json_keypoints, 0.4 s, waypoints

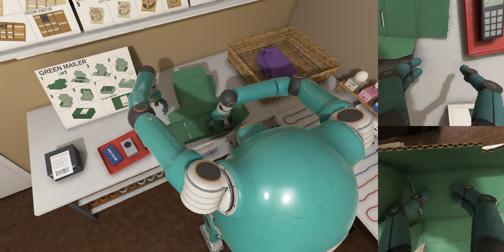R 410 -31 20, 14 4 -99, 2 100 4, 45, tips 0 -32 144, 12 31 146, -12 31 147. L 572 240 42, -19 1 -98, 1 100 1, 75, tips 0 47 146, 12 -46 147, -12 -46 146. Base. Camera -119 346 936, 52 -22 -83, -37 -93 2
{"right": {"points": [393.6, -36.1, 138.7, 409.8, -64.0, 18.6, 410.9, 1.1, 21.3], "thumb": [0.0, -31.5, 144.2], "index": [11.5, 30.8, 146.1], "middle": [-11.5, 30.7, 146.8]}, "left": {"points": [594.0, 238.5, 160.0, 572.0, 287.8, 42.8, 571.2, 192.6, 41.5], "thumb": [0.0, 46.7, 145.7], "index": [11.5, -45.7, 146.9], "middle": [-11.5, -45.5, 146.4]}, "base": [0.0, 0.0, 0.000]}

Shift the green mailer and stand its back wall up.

{"right": {"points": [393.5, -39.0, 123.6, 409.1, -65.4, 2.8, 410.1, 1.5, 6.9], "thumb": [0.0, -32.6, 147.0], "index": [11.5, 31.7, 146.6], "middle": [-11.5, 31.4, 146.7]}, "left": {"points": [598.2, 238.3, 163.1, 576.3, 287.7, 45.8, 575.5, 192.3, 44.6], "thumb": [0.0, 47.0, 145.7], "index": [11.5, -46.2, 147.2], "middle": [-11.5, -44.6, 146.8]}, "base": [0.1, 0.1, 0.000]}
